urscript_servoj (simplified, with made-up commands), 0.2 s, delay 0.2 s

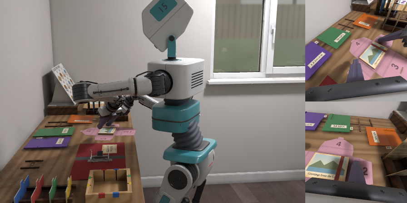R joints 16 17 -19 110 -158 76 2, 559 -144 18, 62 27 -74, 40 -92 0, 0. L joints 84 35 -106 125 -148 69 87, 479 55 68, 63 -23 -75, -33 -94 1, 0. Torso joints 359. Base. Camera -606 1557 602, 44 -87 -21, -89 -45 0
right: servoj([0.2863, 0.2954, -0.3259, 1.9143, -2.7569, 1.3331, 0.0429])
right: rq_move(255)
left: servoj([1.4722, 0.6166, -1.8500, 2.1895, -2.5848, 1.2033, 1.5103])
left: rq_move(255)
set_torso([0.359])
set_base([0.000, 0.000, 0.0000])

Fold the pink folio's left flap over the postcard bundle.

right: servoj([0.2870, 0.2933, -0.3302, 1.8946, -2.7581, 1.3331, 0.0402])
left: servoj([1.3938, 0.5624, -1.8213, 2.1960, -2.6196, 1.4797, 1.7469])
left: rq_move(254)
set_base([0.000, 0.000, -0.0004])
